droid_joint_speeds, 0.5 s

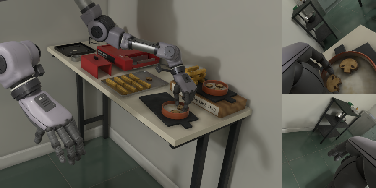R joints 3 27 114 23 -78 11, 491 -382 219, 0 0 -100, 100 0 0, 96, tips 15 -12 123, 26 105 124, 5 106 125, -16 106 122, -40 102 103. L joints 29 8 55 31 -55 -44, 610 287 41, 0 0 -100, -86 50 0, 20, tips 15 -22 124, 23 -70 125, 5 -43 67, -12 -41 60, -27 -39 54. Torso joints 642. Base. Camera 884 -860 652, -34 83 -44, 92 40 5

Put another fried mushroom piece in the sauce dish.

[0.00, 0.00, 0.00, 0.00, 0.00, 0.00, 0.00, 0.000, 0.000, 0.000, 0.000, 0.000, 0.000, 0.000, 0.000, 0.000, 0.000, 0.000, 0.000, 0.000, 0.000, 0.000, 0.00, 0.00, 0.00, 0.00, 0.00, 0.00, 0.78, -0.002, 0.012, 0.002, 0.000, -0.010, 0.003, 0.000, 0.000, 0.000, 0.000, 0.000, 0.000, 0.000, 0.000, 0.000, 0.000, 0.000, 0.000, 0.000]
